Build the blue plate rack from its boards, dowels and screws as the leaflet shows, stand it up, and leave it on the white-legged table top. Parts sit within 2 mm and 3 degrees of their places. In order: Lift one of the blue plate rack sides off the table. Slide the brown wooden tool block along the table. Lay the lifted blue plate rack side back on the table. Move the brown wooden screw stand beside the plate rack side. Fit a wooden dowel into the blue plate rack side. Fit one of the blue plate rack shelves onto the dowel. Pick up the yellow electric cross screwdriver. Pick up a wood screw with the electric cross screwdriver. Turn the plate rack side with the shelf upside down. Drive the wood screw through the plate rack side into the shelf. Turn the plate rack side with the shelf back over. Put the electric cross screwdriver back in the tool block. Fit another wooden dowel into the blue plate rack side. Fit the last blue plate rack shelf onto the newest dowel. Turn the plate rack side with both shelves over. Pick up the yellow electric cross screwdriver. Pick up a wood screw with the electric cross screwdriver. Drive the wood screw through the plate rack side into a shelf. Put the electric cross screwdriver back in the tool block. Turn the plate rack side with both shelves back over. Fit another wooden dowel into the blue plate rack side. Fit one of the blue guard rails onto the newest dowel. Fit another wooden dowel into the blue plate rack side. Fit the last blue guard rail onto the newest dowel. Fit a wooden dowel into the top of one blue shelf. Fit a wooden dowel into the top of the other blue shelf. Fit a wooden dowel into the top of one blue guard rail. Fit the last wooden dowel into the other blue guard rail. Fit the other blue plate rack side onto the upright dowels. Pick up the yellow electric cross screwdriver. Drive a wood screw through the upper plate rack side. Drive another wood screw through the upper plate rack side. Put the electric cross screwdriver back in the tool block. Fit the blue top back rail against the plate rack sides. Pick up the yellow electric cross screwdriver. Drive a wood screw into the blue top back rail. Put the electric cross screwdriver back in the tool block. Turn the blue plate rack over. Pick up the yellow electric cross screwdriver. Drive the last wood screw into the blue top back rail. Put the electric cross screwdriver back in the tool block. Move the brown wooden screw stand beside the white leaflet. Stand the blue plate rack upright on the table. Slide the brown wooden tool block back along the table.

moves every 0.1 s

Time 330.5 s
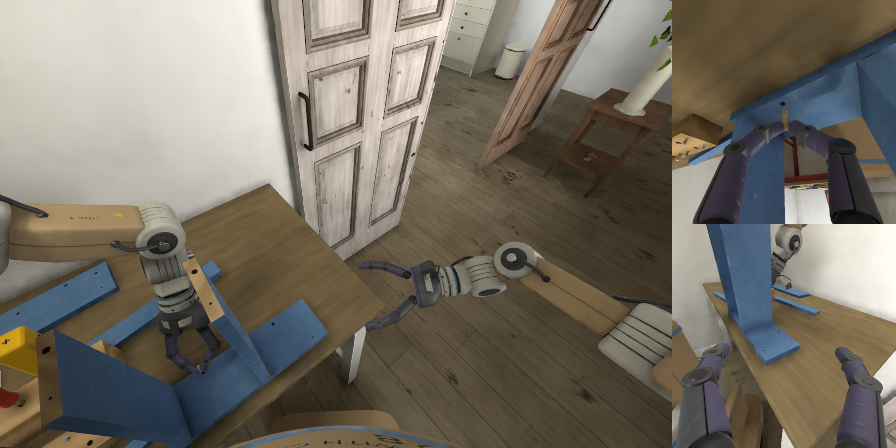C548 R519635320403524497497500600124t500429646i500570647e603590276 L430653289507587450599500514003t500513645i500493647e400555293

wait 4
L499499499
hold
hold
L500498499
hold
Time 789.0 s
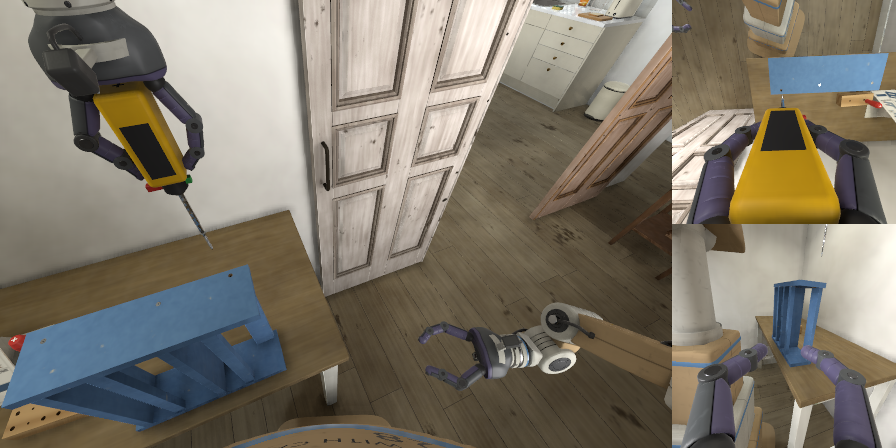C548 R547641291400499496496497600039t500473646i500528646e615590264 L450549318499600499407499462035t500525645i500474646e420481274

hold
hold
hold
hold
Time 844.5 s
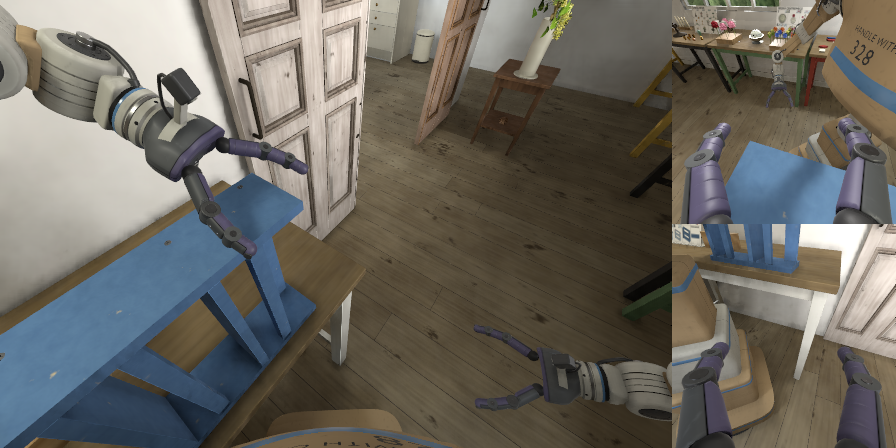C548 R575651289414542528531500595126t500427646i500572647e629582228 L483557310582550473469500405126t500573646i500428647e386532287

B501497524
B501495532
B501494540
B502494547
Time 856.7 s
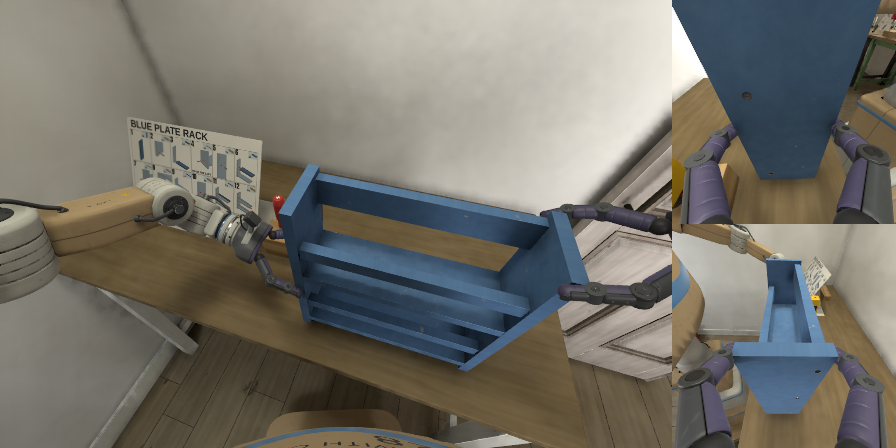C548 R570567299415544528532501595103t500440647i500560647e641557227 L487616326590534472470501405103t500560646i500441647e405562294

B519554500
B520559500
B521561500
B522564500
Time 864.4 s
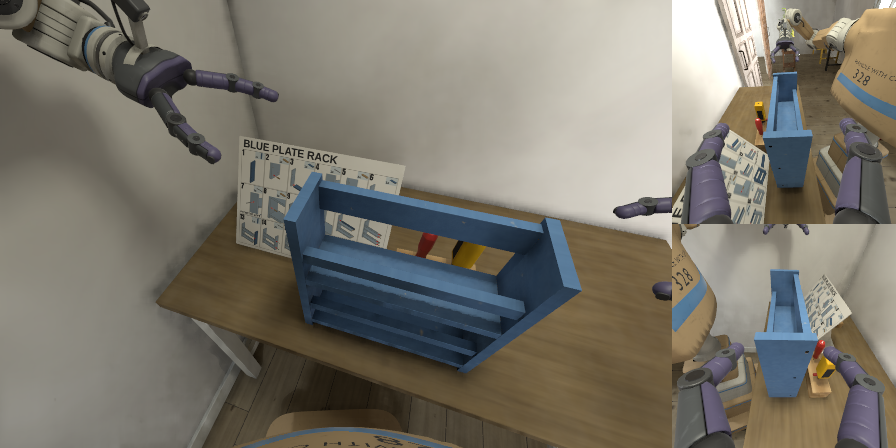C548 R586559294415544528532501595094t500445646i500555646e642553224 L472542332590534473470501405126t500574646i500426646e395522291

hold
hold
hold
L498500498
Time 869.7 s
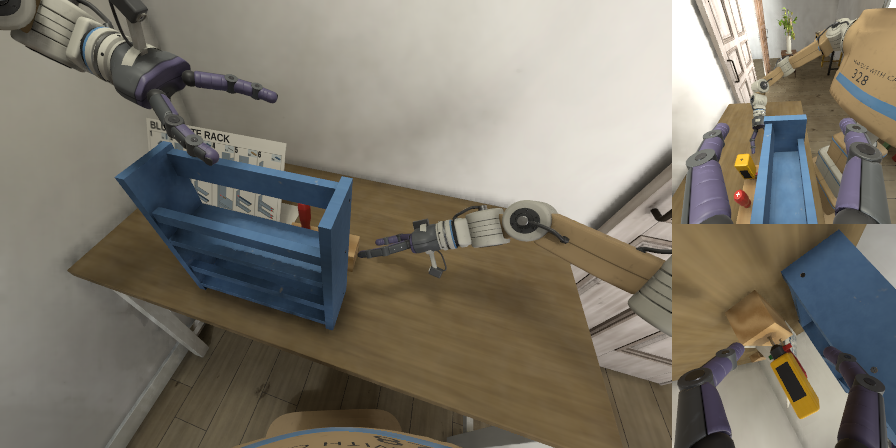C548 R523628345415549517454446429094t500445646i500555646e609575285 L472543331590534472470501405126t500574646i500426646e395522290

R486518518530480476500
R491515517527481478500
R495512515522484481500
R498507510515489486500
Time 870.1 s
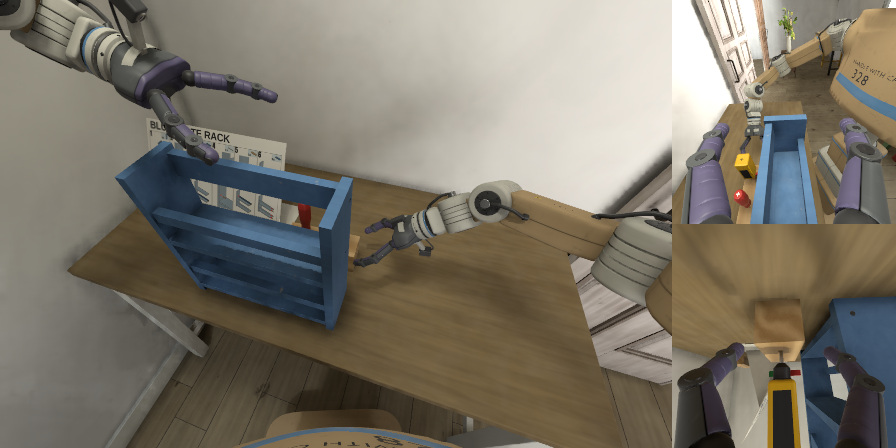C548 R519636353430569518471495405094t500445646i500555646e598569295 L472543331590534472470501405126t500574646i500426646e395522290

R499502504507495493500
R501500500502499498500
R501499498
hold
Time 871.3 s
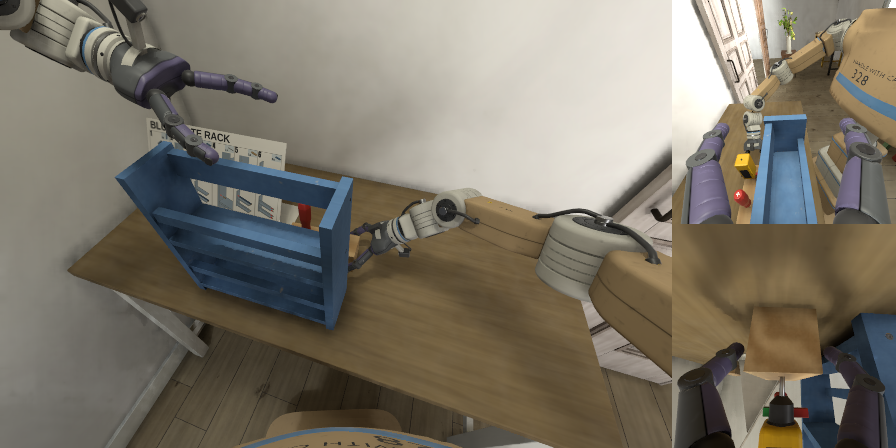C548 R510647357432571518474500404094t500445646i500555646e581571298 L472543331590534472470501405126t500574646i500426646e395522290

R500499499
hold
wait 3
R502498497
R504498497
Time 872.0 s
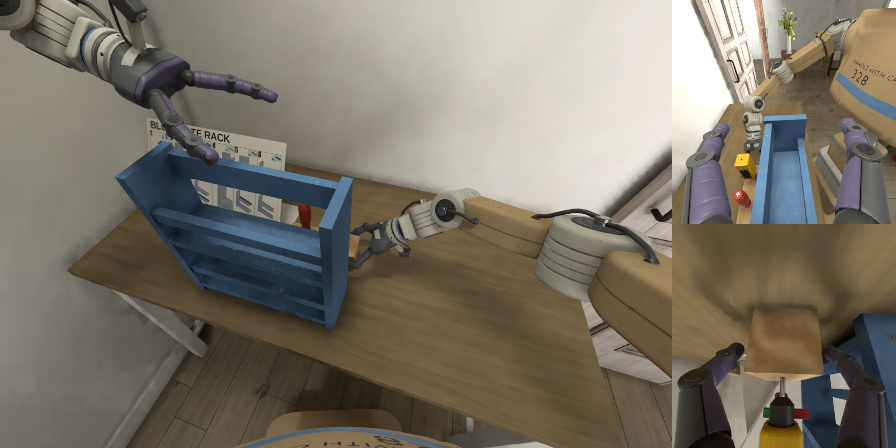C548 R510647357432571519473500404094t500445646i500555646e581571298 L472543331590534472470501405126t500574646i500426646e395522290

hold
hold
hold
Rt500506500i500494500
hold
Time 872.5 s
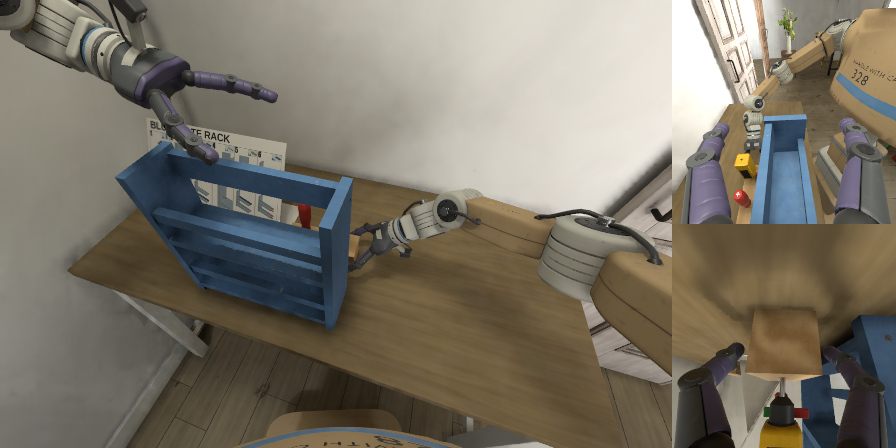C548 R510647357432571519473500404091t500446646i500554646e582571298 L472543331590534472470501405126t500574646i500426646e395522290

Ri500494500
Ri500494500
Ri500494500
Rt500501500i500494500
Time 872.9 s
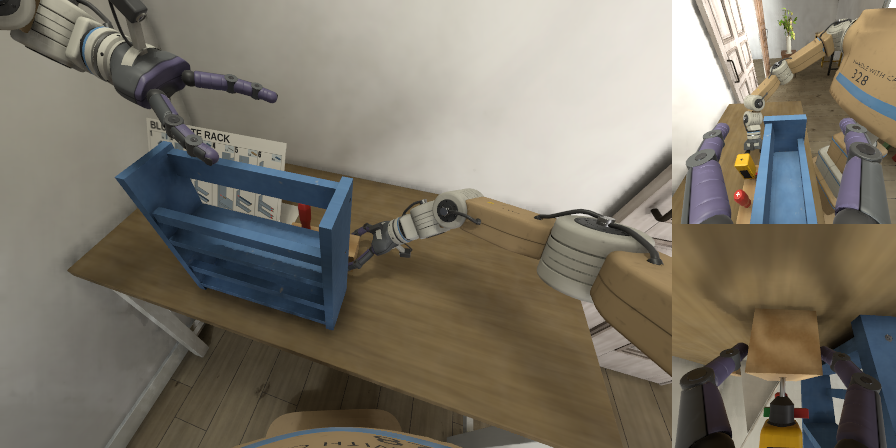C548 R510647357432571519473500404080t500451646i500547646e582571298 L472543331590534472470501405126t500574646i500426646e395522290

Rt500503500i500495500
Rt500504500i500495500
Rt500504500i500495500
Rt500503500i500499500
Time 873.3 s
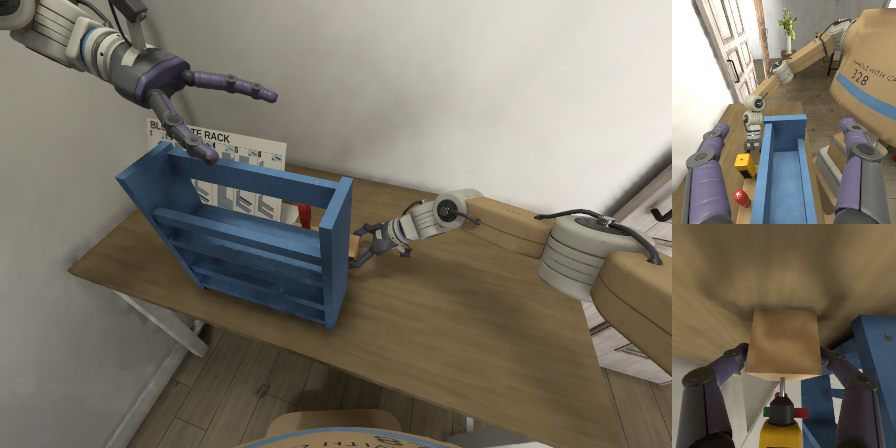C548 R510647357432571519473500404071t500454646i500542646e582571298 L472543331590534472470501405126t500574646i500426646e395522290

Rt500503500
Rt500504500
Rt500505500
Rt500500499
Rt500512498i500480497
Rt500527494i500458488
Rt500541486i500443474
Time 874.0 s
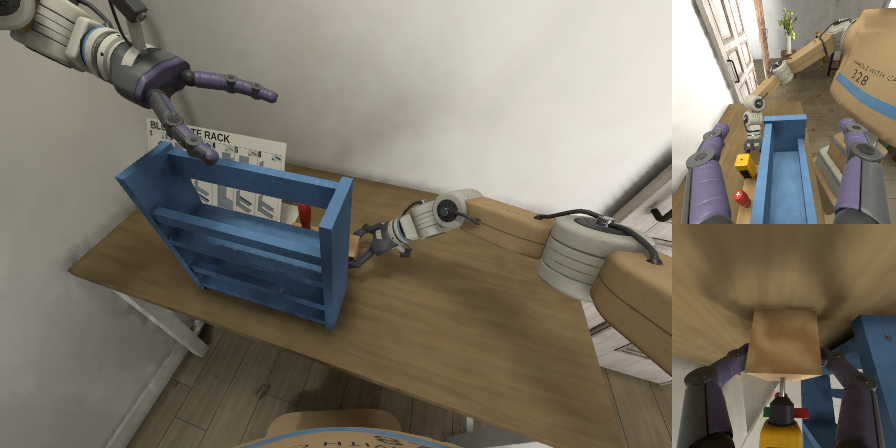C548 R510647357432571519473500404063t500459646i500539646e582571298 L472543331590534472470501405126t500574646i500426646e395522290

Rt500541486
Rt500543485i500443473
Rt500542485
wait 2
R506498496
R511498494
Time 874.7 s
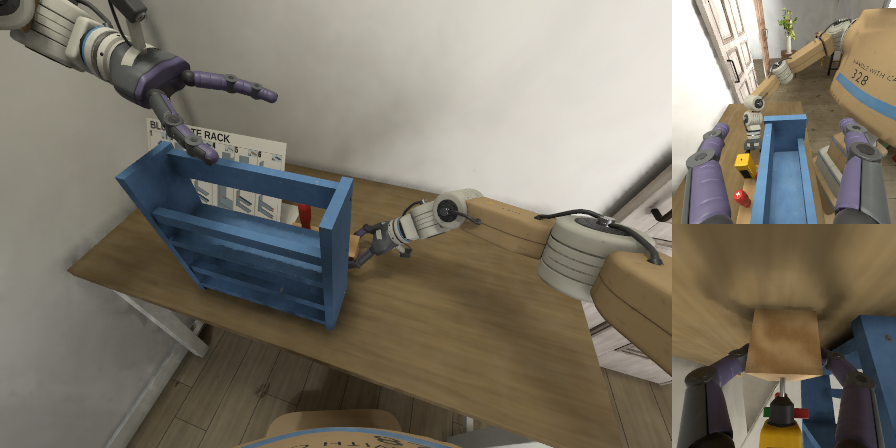C548 R511647357432571519473500404062t500460645i500539646e583572298 L472543331590534472470501405126t500574646i500426646e395522290

R515498493
R516498494
R515498494
R515498494
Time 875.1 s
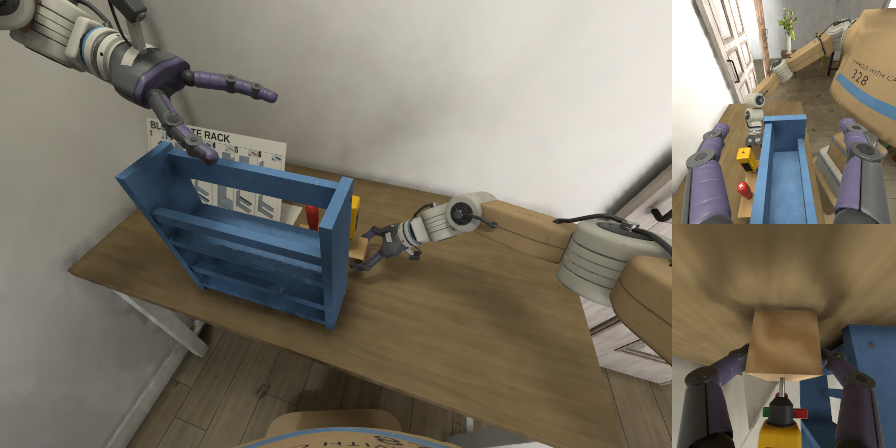C548 R516647354432571519473500404062t500460645i500540646e589572296 L472543331590534472470501405126t500574646i500426646e395522290

R519498492
R523498490
R527498489
R528498489
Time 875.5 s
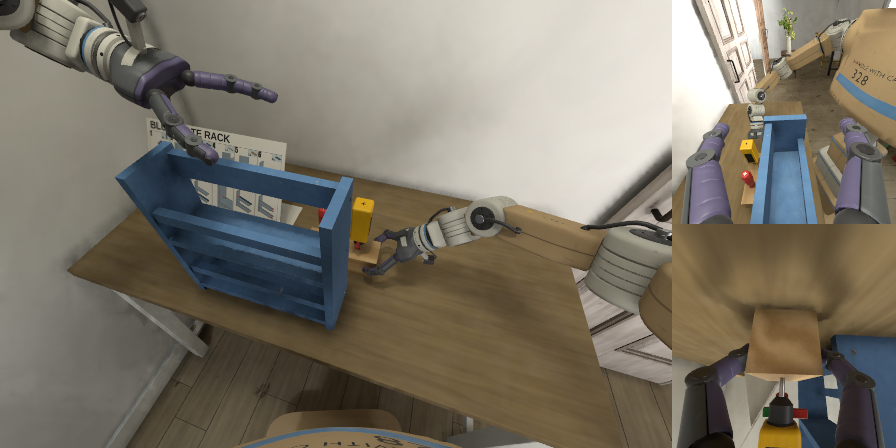C548 R525647351432571519473500404062t500460645i500540646e598572293 L472543331590534472470501405126t500574646i500426646e395522290

R529498489
R529498489
R528498489500500500500
R527498489
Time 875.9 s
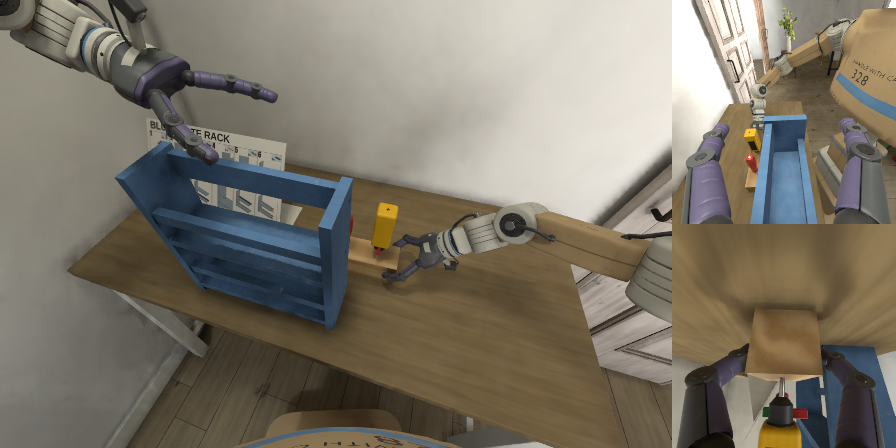C548 R537647347432571519473500404062t500460645i500540646e607571288 L472543331590534472470501405126t500574646i500426646e395522290

R527498488
R527498486
R526498485500500500500
R525498484500501500500
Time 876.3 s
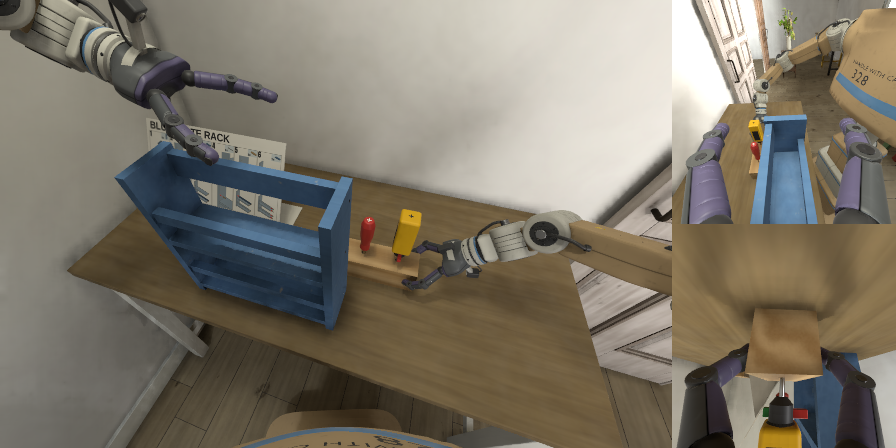C548 R549647342432571519473500404062t500460645i500540646e616570282 L472543331590534472470501405126t500574646i500426646e395522290

R523498482
R522498480
R519498478500500500500
R515498475500501500500
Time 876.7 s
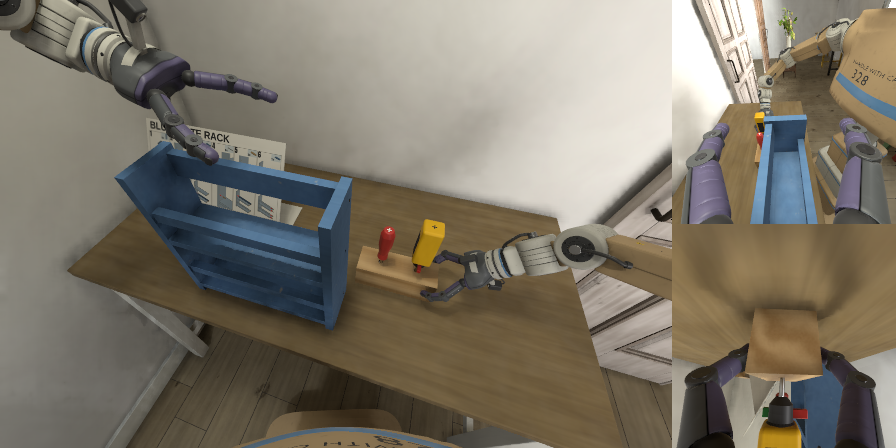C548 R557647335433571520471500404062t500460645i500539646e625568274 L472543331590534472470501405126t500574646i500426646e395522290

R510498472
R506499470500501500500
R502499469
R499498469500501501500
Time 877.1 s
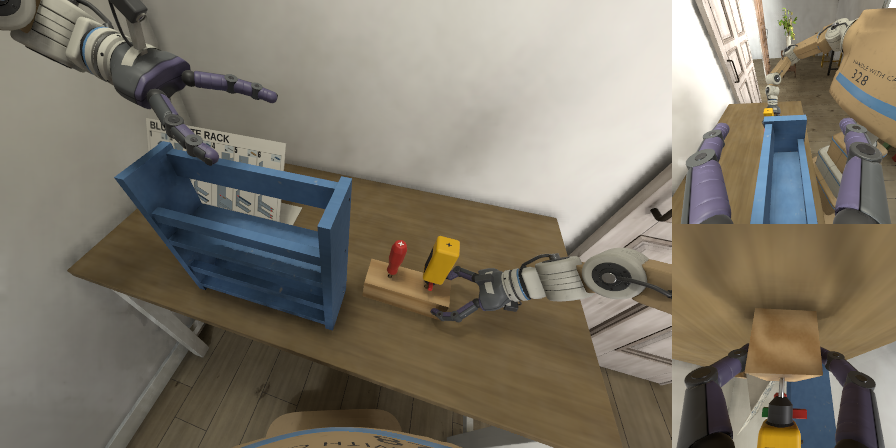C548 R561647322433571522469500405062t500460645i500539646e631566265 L472543331590534472470501405126t500574646i500426646e395522290

R495498469
R493499470500500500500e507494489
R491499470
R490499470500500500500
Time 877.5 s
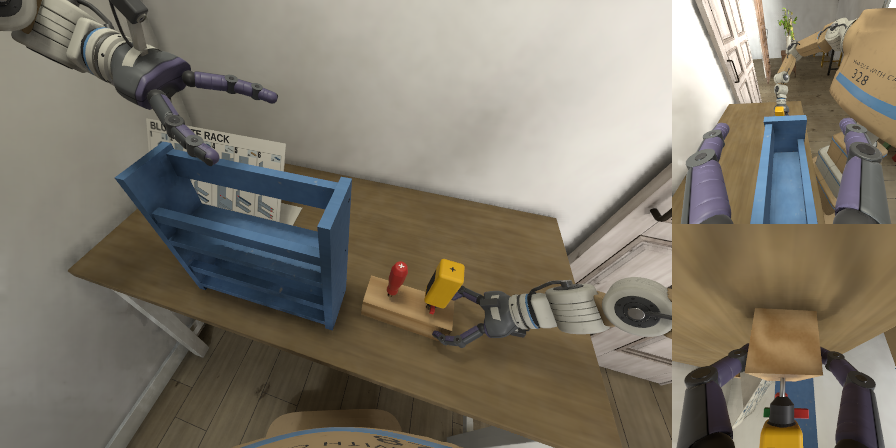C548 R559647310434571524467500406062t500460645i500539646e635564259 L472543331590534472470501405126t500574646i500426646e395522291

R489499470
R489499470
R488498471500500500500
R489498473
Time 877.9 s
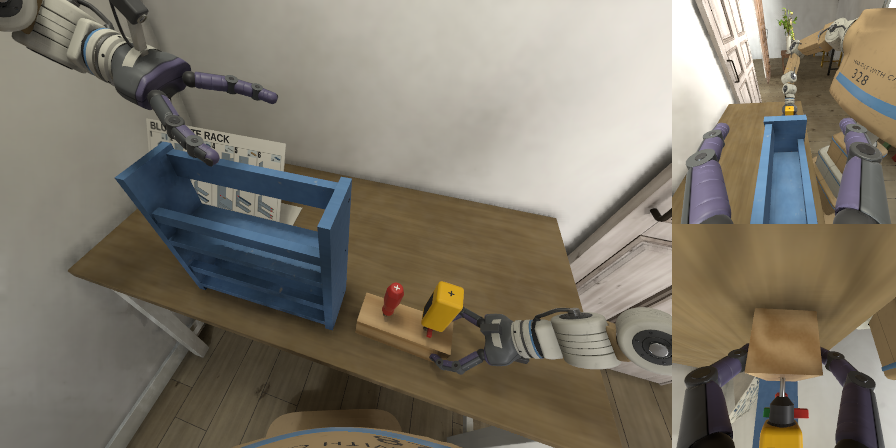C548 R555647299434571525465500406062t500460645i500539646e637563254 L472543331590534472470501405126t500574646i500426646e395522291

R491499477
R493499483
R493498486
R493498486
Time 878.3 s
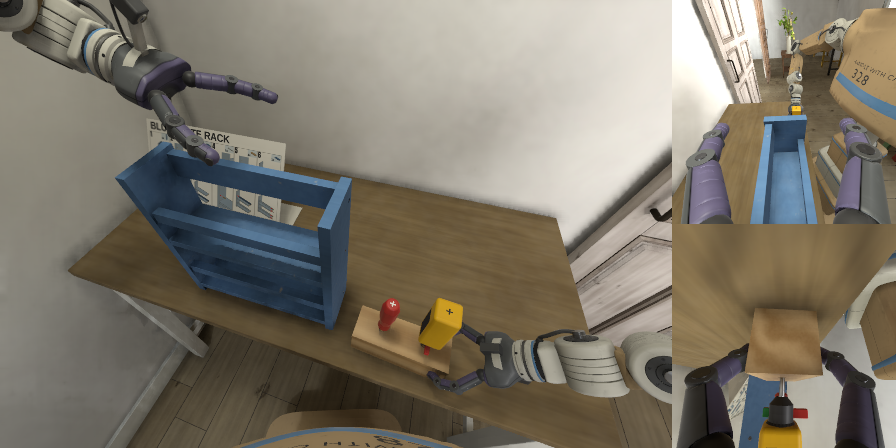C548 R552647291434571525464500407062t500460645i500539646e638563251 L472543331590534472470501405126t500574646i500426646e395522291

R496499491500499500500
R497498495
hold
hold
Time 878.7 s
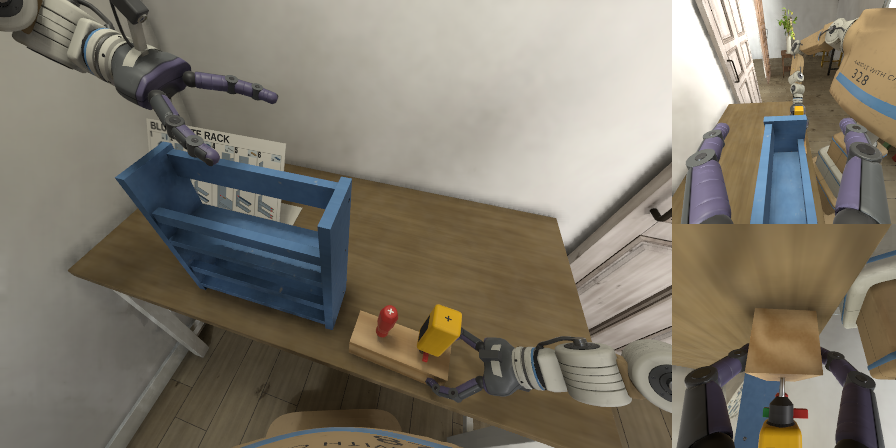C548 R551647289434571525464500407062t500460645i500539646e638564251 L472543331590534472470501405126t500574646i500426646e395522291

Rt500532491i500454483
Rt500511499i500483498
Rt500499500i500501500
Rt500497500i500503500
R499499499t500496500i500505500
Rt500486500i500515500
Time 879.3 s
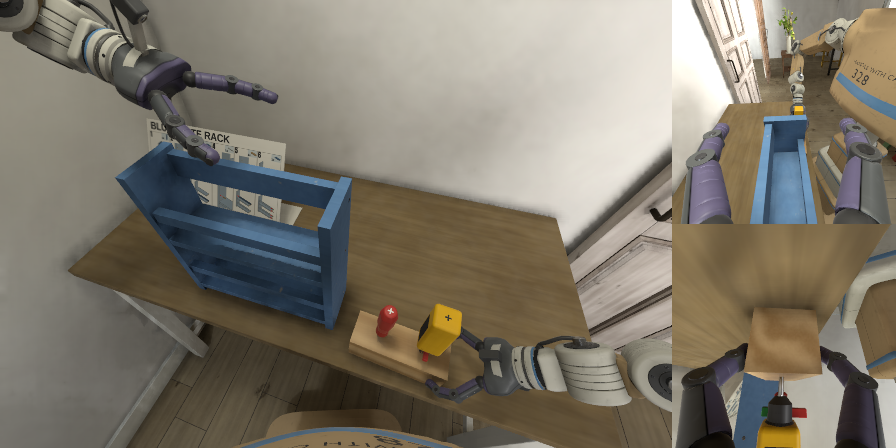C548 R551647289434571524465500406070t500456645i500543646e638564251 L472543331590534472470501405126t500574646i500426646e395522291

Rt500486500i500513500
Rt500492500
Ri500502500
hold
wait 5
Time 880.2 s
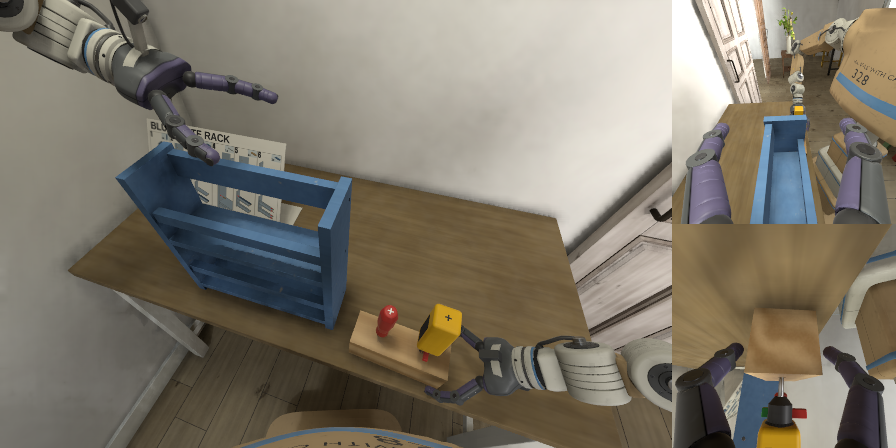C548 R551647289434571524465500406094t500444646i500555647e638564251 L472543331590534472470501405126t500574646i500426646e395522291

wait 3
R498499500
R498500500
hold
hold
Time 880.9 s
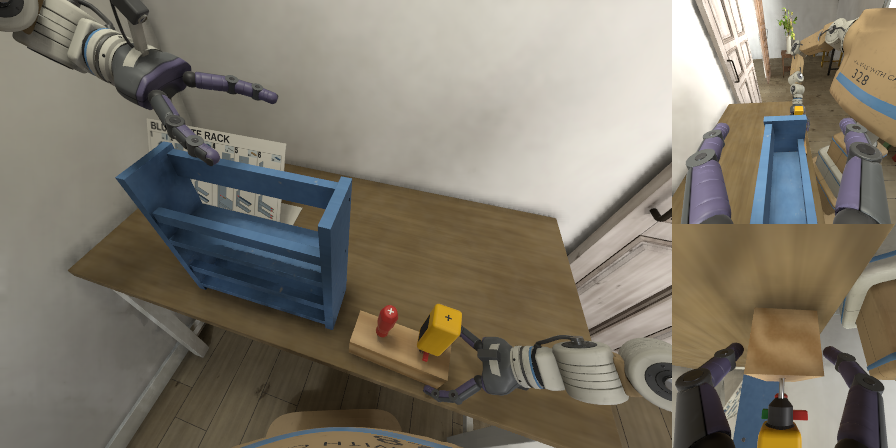C548 R551647289434571524465500406094t500444646i500555647e638564251 L472543331590534472470501405126t500574646i500426646e395522291

hold
R509489495
R517479492
R520477491
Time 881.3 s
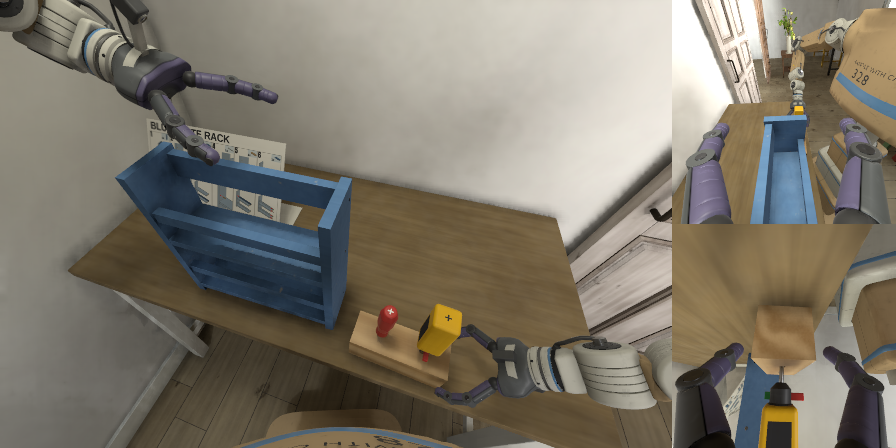C548 R556642287434571524465500406094t500444646i500555647e640559249 L472543331590534472470501405126t500574646i500426646e395522291

R519479492
R512486495
hold
hold
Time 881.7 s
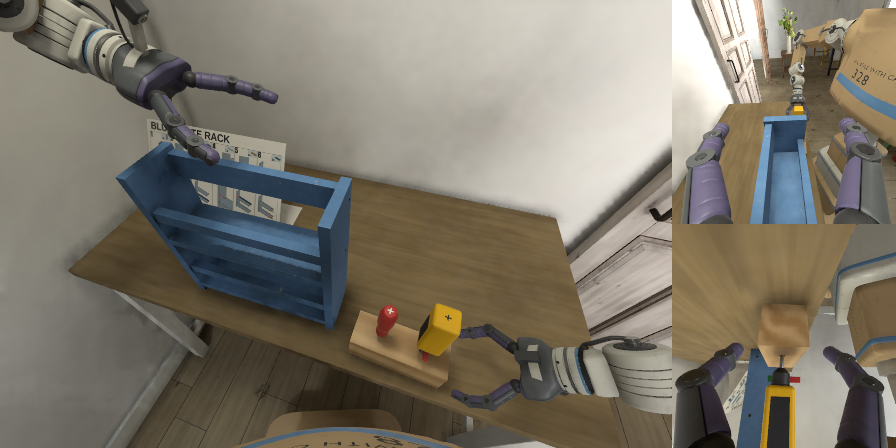C548 R560637286434571524465500406094t500444646i500555647e642551245 L472543331590534472470501405126t500574646i500426646e395522291

hold
R512485495
R525471490
R530466487
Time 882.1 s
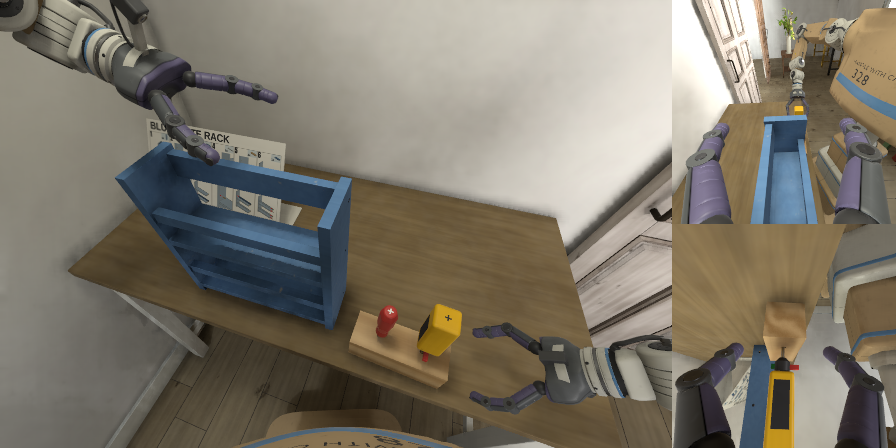C548 R565632284434571524465500406094t500444646i500555647e644543240 L472543331590534472470501405126t500574646i500426646e395522291

R528468487
R517480492
R505492497500500501500
hold
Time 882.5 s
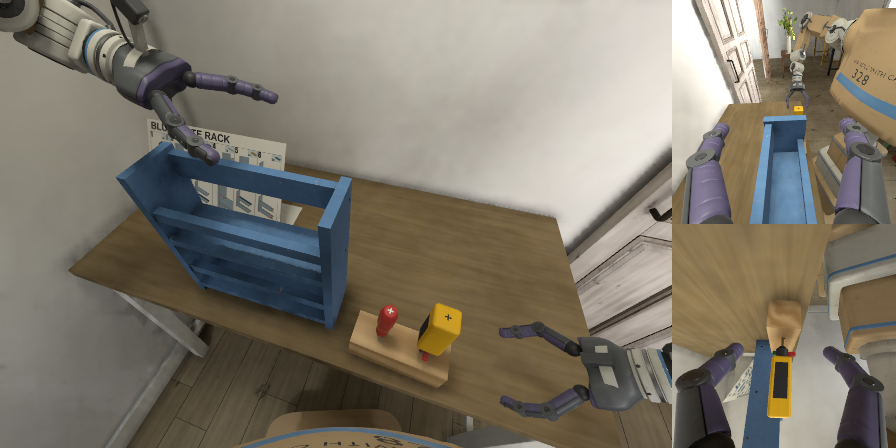C548 R573623281434571525465500406094t500444646i500555647e644532234 L472543332590534472470501405126t500574646i500426646e395522291

hold
hold
hold
hold
